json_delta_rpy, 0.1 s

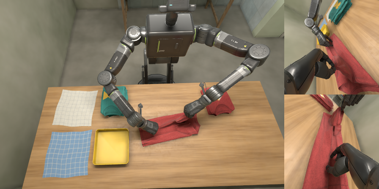R 556 -126 23, 7 0 -100, 17 99 1, 17, tips 15 25 124, 15 70 125, 6 44 75, -9 40 66, -21 39 60. L 499 109 130, 30 4 -95, -14 99 0, 0, tips 16 -39 123, 17 -54 124, 7 -45 63, -10 -43 56, -22 -42 51. Base. Camera 782 -191 1074, -42 1 -91, 3 100 -1

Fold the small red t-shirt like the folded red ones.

{"left": {"position": {"x": -14.5, "y": -0.8, "z": 2.0}, "rotation": {"roll": 0.2, "pitch": -1.2, "yaw": 0.0}}}
